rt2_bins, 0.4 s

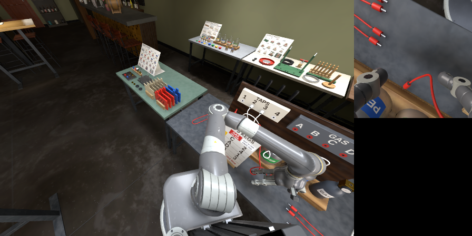R 26 -426 937, -17 -18 -97, 56 79 -24, 76, tips 0 -50 176, 30 124 157, 0 49 178, -30 125 157. Base. Camera 15 142 1669, 62 -12 -77, -19 -98 0

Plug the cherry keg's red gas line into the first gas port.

0 115 148 118 109 136 82 128 128 128 128 128 128 128 128 128 128 128 128 128 128 128 128
